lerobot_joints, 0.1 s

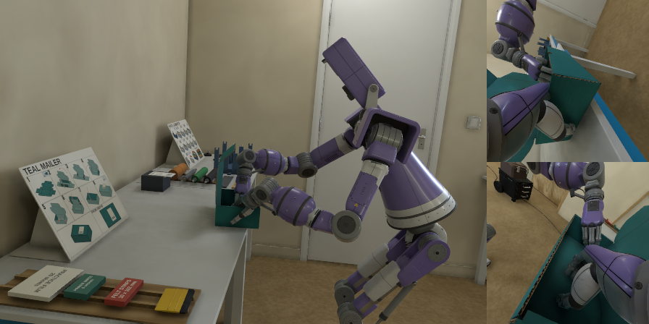R joints 76 18 -41 71 71 -83 -62, 549 -50 799, 2 -4 -100, -4 100 -4, 40, tips 15 19 124, 21 75 125, 4 74 125, -13 75 122. L joints 44 23 -15 102 51 -62 -79, 565 132 806, 63 4 -77, -11 99 -4, 8, tips 15 -36 123, 21 -59 126, 4 -59 125, -13 -60 122. Torso joints 395. Base. Camera 348 1611 1314, 13 -97 -19, -99 -14 6
{"right_j1.pos": 75.9, "right_j2.pos": 18.0, "right_j3.pos": -40.8, "right_j4.pos": 70.9, "right_j5.pos": 70.5, "right_j6.pos": -83.4, "right_j7.pos": -62.0, "right_grip.pos": 42, "right_thumb_x.pos": 15.1, "right_thumb_y.pos": 19.2, "right_thumb_z.pos": 124.4, "right_index_x.pos": 20.7, "right_index_y.pos": 75.1, "right_index_z.pos": 125.1, "right_middle_x.pos": 3.7, "right_middle_y.pos": 74.3, "right_middle_z.pos": 124.9, "right_ring_x.pos": -12.7, "right_ring_y.pos": 74.8, "right_ring_z.pos": 121.5, "left_j1.pos": 44.3, "left_j2.pos": 23.4, "left_j3.pos": -14.6, "left_j4.pos": 102.5, "left_j5.pos": 50.7, "left_j6.pos": -61.7, "left_j7.pos": -79.0, "left_grip.pos": 8, "left_thumb_x.pos": 14.7, "left_thumb_y.pos": -36.3, "left_thumb_z.pos": 122.9, "left_index_x.pos": 21.1, "left_index_y.pos": -58.8, "left_index_z.pos": 126.1, "left_middle_x.pos": 3.9, "left_middle_y.pos": -59.4, "left_middle_z.pos": 125.2, "left_ring_x.pos": -12.8, "left_ring_y.pos": -59.8, "left_ring_z.pos": 121.7, "t1.pos": 395.3, "forward.pos": 0.0, "left.pos": 0.0, "turn_left.pos": 0.0}

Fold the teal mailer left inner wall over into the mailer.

{"right_j1.pos": 75.9, "right_j2.pos": 17.7, "right_j3.pos": -41.8, "right_j4.pos": 69.6, "right_j5.pos": 69.3, "right_j6.pos": -83.4, "right_j7.pos": -62.5, "right_grip.pos": 41, "right_thumb_x.pos": 15.3, "right_thumb_y.pos": 19.1, "right_thumb_z.pos": 124.9, "right_index_x.pos": 21.5, "right_index_y.pos": 72.2, "right_index_z.pos": 125.5, "right_middle_x.pos": 3.6, "right_middle_y.pos": 74.3, "right_middle_z.pos": 125.0, "right_ring_x.pos": -12.7, "right_ring_y.pos": 74.5, "right_ring_z.pos": 121.7, "left_j1.pos": 43.9, "left_j2.pos": 22.6, "left_j3.pos": -15.6, "left_j4.pos": 102.0, "left_j5.pos": 45.6, "left_j6.pos": -60.8, "left_j7.pos": -77.6, "left_grip.pos": 12, "left_thumb_x.pos": 14.7, "left_thumb_y.pos": -33.3, "left_thumb_z.pos": 123.9, "left_index_x.pos": 21.0, "left_index_y.pos": -59.0, "left_index_z.pos": 126.0, "left_middle_x.pos": 3.9, "left_middle_y.pos": -60.6, "left_middle_z.pos": 125.2, "left_ring_x.pos": -12.8, "left_ring_y.pos": -61.0, "left_ring_z.pos": 121.7, "t1.pos": 394.5, "forward.pos": 0.1, "left.pos": 0.1, "turn_left.pos": 0.0}
